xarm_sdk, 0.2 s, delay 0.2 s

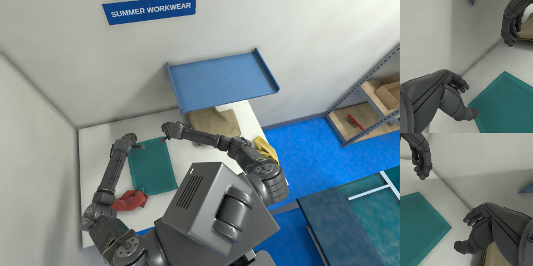R 575 -62 189, 0 8 -100, 100 0 0, 43, tips 12 12 104, 18 67 105, 4 67 105, -11 67 102, -23 69 92. L 600 108 190, -2 -7 -100, -96 28 0, 42, tips 13 -12 104, 18 -67 105, 4 -67 105, -10 -67 102, -24 -69 91. Base. Camera 54 82 1214, 38 -27 -88, -48 -87 6
right.set_servo_cartesian([574.8, -62.5, 189.3, -180.0, -4.8, 89.9])
right.set_gripper_position(451)
right.move_thumb(12.4, 11.6, 104.3)
right.move_index(17.8, 66.9, 105.5)
right.move_middle(3.5, 67.0, 105.3)
right.move_ring(-10.9, 66.9, 102.4)
right.move_little(-23.4, 68.5, 91.7)
left.set_servo_cartesian([599.7, 108.4, 190.2, 179.9, -4.0, -106.1])
left.set_gripper_position(446)
left.move_thumb(12.9, -12.4, 104.3)
left.move_index(17.6, -67.1, 105.2)
left.move_middle(3.9, -67.4, 105.1)
left.move_ring(-10.3, -67.4, 102.2)
left.move_little(-23.5, -69.2, 91.4)
base.move(0.0, 0.0, 0.0)

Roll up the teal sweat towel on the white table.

right.set_servo_cartesian([574.3, -62.5, 140.9, -179.9, -4.8, 89.9])
right.set_gripper_position(453)
right.move_thumb(12.5, 11.4, 104.3)
right.move_index(17.7, 67.1, 105.5)
right.move_middle(3.5, 67.0, 105.2)
right.move_ring(-10.9, 67.1, 102.4)
right.move_little(-23.3, 68.7, 91.7)
left.set_servo_cartesian([599.7, 108.9, 142.6, 179.9, -4.0, -106.1])
left.set_gripper_position(443)
left.move_thumb(13.0, -12.4, 104.5)
left.move_index(17.6, -66.8, 105.5)
left.move_middle(3.9, -66.5, 104.6)
left.move_ring(-10.4, -67.3, 102.2)
left.move_little(-23.5, -69.0, 91.4)
base.move(-0.2, 0.1, 0.0)
